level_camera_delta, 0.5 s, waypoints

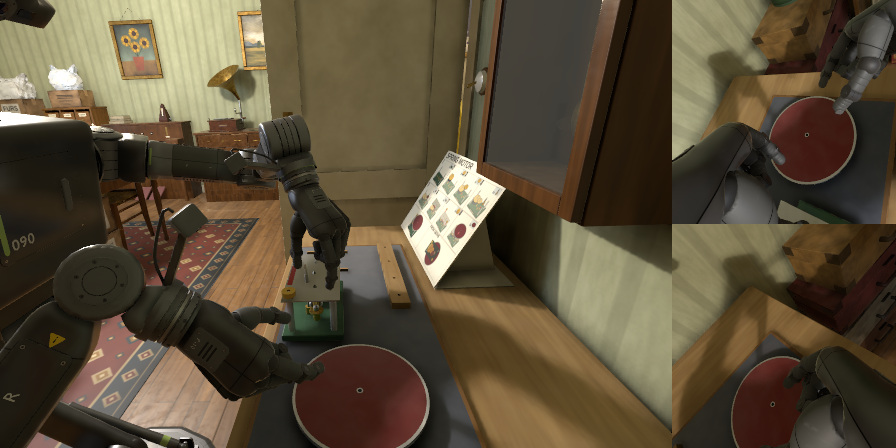R -57 284 339, 54 50 68, 57 38 -73, 43, tips 15 7 124, 15 86 125, 6 43 74, -10 40 66, -22 39 60. L -46 260 481, -12 99 4, -70 -11 70, 43, tips 15 -7 124, 15 -86 125, 6 -44 74, -10 -40 66, -21 -39 60. Base. Camera 431, -1 35 94, 100 3 0

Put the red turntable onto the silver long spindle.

R537505450502502532515t500490500i500512500m501500500r500500500l500500499 L518501486507424504514t500510500i500489500m500500500r500500500l501500499 B500500500
